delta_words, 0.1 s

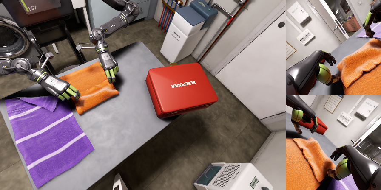R -236 667 308, 40 90 -17, 82 -44 -38, 36, tips 15 21 124, 24 72 125, 6 72 125, -10 40 66, -21 39 59. L -73 664 423, 21 90 -38, -44 44 78, 36, tips 15 -21 124, 24 -73 125, 6 -72 125, -10 -40 66, -22 -39 60. Base. Camera 737, 15 88 45, 99 -16 0

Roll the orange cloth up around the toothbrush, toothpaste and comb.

R left 12 up 7 away 18 tipaway 1 cw 1 tipleft 1 close 1t500500500i500501500m500501500r500500500l500500499 L left 15 up 6 away 22 tipaway 2 cw 1 tipleft 1 close 1t500500500i500500500m500500500r500500500l500500500 B500500500
